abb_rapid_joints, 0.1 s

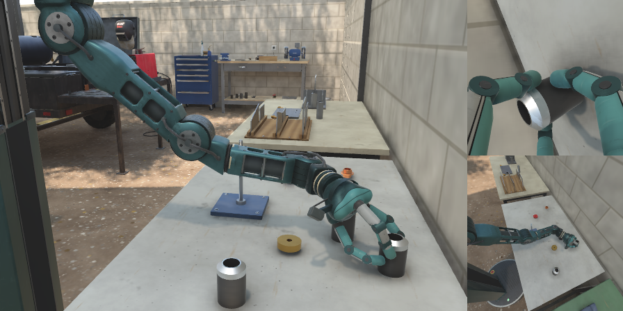R joints 12 41 40 -92 -63 -58, 670 -302 43, 44 -65 -62, 11 72 -68, 37, tips 0 -14 151, 13 8 150, -44 25 152. Torso joints 612. Base. Camera 330 -911 419, 10 96 -28, 99 -10 -1
MoveAbsJ [11.5,41.2,39.9,-92.3,-62.7,-58.0], vmax, fine, tool0;
g_MoveTo 36.7;
Set_thumb [0.0,-13.9,151.1];
Set_index [13.2,7.6,150.3];
Set_middle [-44.0,25.4,152.3];
Set_torso [611.7];
Set_base [0.0,0.0,0.0];

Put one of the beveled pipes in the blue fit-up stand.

MoveAbsJ [11.2,38.7,49.8,-88.7,-62.9,-66.0], vmax, fine, tool0;
g_MoveTo 20.1;
Set_thumb [0.0,-6.7,147.1];
Set_index [4.3,3.2,146.3];
Set_middle [-26.8,15.3,149.2];
